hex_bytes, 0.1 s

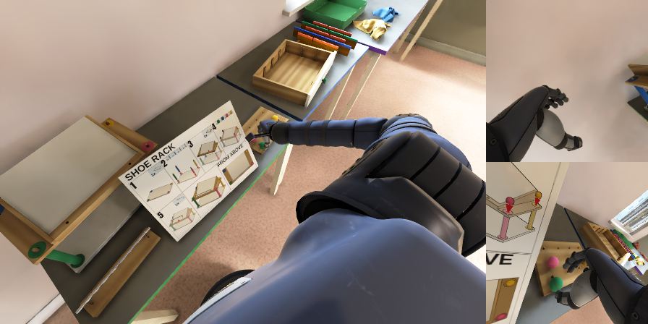R 87 694 572, -2 99 12, -19 -12 97, 45, tips 15 16 124, 24 77 125, 6 77 125, -10 41 66, -21 39 60. L -637 458 -121, -53 77 37, 63 64 -44, 78, tips 15 -1 124, 21 -93 126, 4 -93 125, -12 -94 122, -28 -95 107. Base. Head -40 56. Camera 765, 0 83 55, 100 0 0

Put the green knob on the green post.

8007F386F80080080087980080080080080080080080080080080080080080080080080080080080080031F800800800800800800800800800800800800800800800800800800800800
